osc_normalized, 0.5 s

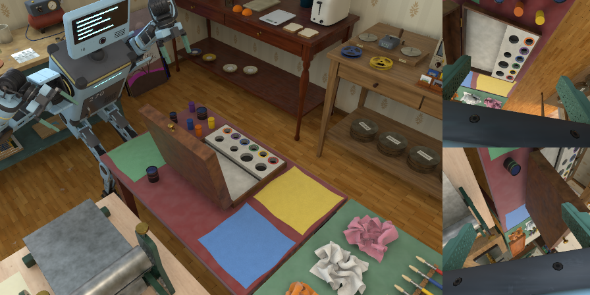R 502 -383 333, 60 40 -69, -5 88 46, 110. L 605 119 394, 37 -1 -93, 0 100 -1, 110. Base. Camera 1661 -818 1126, -50 55 -67, 77 64 -4

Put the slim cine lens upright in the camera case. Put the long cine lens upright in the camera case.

[0.215, 0.246, -0.229, -0.373, 0.107, 0.388, -1.00, 0.000, 0.000, 0.000, 0.000, 0.000, 0.000, -1.00, 0.000, 0.000, 0.000]
